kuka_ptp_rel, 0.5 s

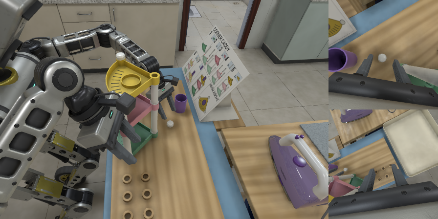R joints 124 56 -82 100 -89 105 52, 460 -289 337, 49 -8 -87, -16 -99 0, 44. L joints 95 27 -94 82 -92 59 14, 580 45 91, 36 -34 -87, -68 -73 0, 53. Torso joints 303. Camera 495 -547 726, 8 69 -72, 100 -7 4

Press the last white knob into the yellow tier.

L: PTP_REL {A1 -2.91, A2 -1.49, A3 -1.03, A4 -2.07, A5 -1.95, A6 -2.67, A7 -0.26}
